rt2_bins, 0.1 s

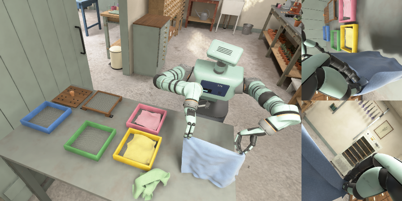R 749 -104 277, 40 0 -92, 91 10 39, 0, tips 14 36 103, 18 47 105, 3 45 104. L 750 117 277, 60 0 -80, 25 95 18, 0, tips 14 -34 103, 18 -46 105, 3 -46 104. Base. Camera 1267 -119 858, -74 -22 -63, -32 94 4

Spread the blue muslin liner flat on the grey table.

0 128 128 128 128 128 128 255 128 128 128 128 128 128 128 128 128 128 128 128 128 128 128 255 128 128 128 128 128 128 128 128 128 128 128 128
